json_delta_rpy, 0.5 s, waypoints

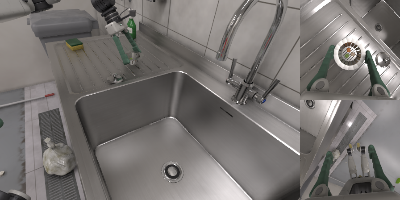R 430 49 1065, 0 0 -100, 0 -100 0, 124. L 471 688 939, 50 -6 -87, -12 -99 0, 103. Camera 725 0 1276, -17 75 -63, 97 26 4

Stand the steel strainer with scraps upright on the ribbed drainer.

{"right": {"position": {"x": 0.3, "y": -0.4, "z": -0.1}}, "left": {"position": {"x": -2.3, "y": 2.4, "z": -16.3}, "rotation": {"roll": 0.2, "pitch": 0.1, "yaw": 0.1}, "grip": 0.71}}
